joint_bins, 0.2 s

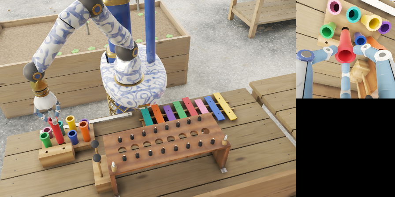R joints 46 26 -17 105 10 50 -148, 289 -384 216, 0 0 -100, 17 99 0, 35, tips 0 -26 146, 22 12 146, -22 13 146. Torso joints 540. Base. Camera 1166 -155 1040, -72 17 -67, 25 97 -3

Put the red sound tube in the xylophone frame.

125 114 126 121 122 148 134 36 128 128 128 128 128 128 128 128 128 128 128 128 128
